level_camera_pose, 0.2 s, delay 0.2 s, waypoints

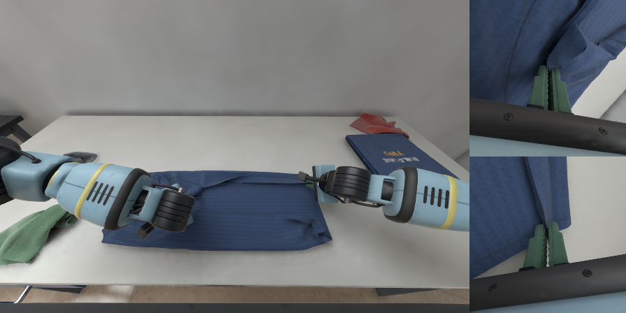R 276 491 341, -1 82 57, 0 -57 82, 5. L -183 486 257, -28 82 50, -41 -57 71, 3. Base. Head 0 46. Camera 1317, 0 72 70, 100 0 0
R569623335499582557500443582005 L454621314472582550459443571003 B500500500 E500500

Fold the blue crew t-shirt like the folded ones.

R569623335499582557500443582022 L454621314472582550459443571022
